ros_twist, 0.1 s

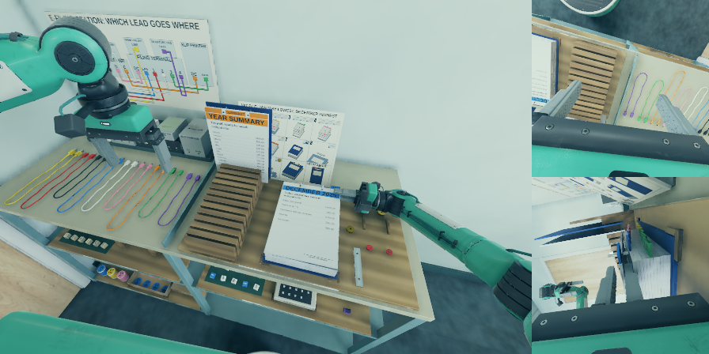R 691 -156 78, 11 99 -4, 0 -4 -100, 13. L 435 324 379, 0 0 -100, 0 100 0, 110. Base. Camera 136 13 679, 70 11 -70, 16 -99 0

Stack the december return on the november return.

right_twist: {linear: {x: 0.000, y: -0.025, z: 0.013}, angular: {x: 0.00, y: 0.00, z: 0.00}}
right_gripper: {position: 0.013}
left_twist: {linear: {x: 0.000, y: 0.000, z: 0.000}, angular: {x: 0.00, y: 0.00, z: 0.00}}
left_gripper: {position: 0.110}
cmd_vel: {linear: {x: 0.000, y: 0.000}, angular: {z: 0.00}}
